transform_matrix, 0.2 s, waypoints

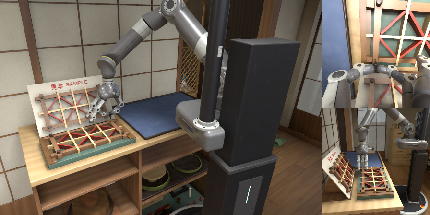R 476 395 889, -1 3 -100, -21 98 3, 6, tips 0 -17 158, 30 110 168, 0 12 160, -30 110 168. Base. Camera -650 575 1432, 84 -36 -41, -38 -93 3
matrix: -0.978 -0.209 -0.007 0.476 -0.209 0.977 0.030 0.395 0.000 0.031 -1.000 0.889; gripper: 0.006; thumb: 0.000 -0.017 0.158; index: 0.030 0.110 0.168; middle: 0.000 0.012 0.160; ring: -0.030 0.110 0.168
base: 0.000 0.000 0.000

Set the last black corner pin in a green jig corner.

matrix: -0.978 -0.210 -0.003 0.476 -0.210 0.977 0.028 0.396 -0.002 0.028 -1.000 0.880; gripper: 0.000; thumb: 0.000 -0.012 0.155; index: 0.030 0.111 0.168; middle: 0.000 0.004 0.156; ring: -0.030 0.111 0.168
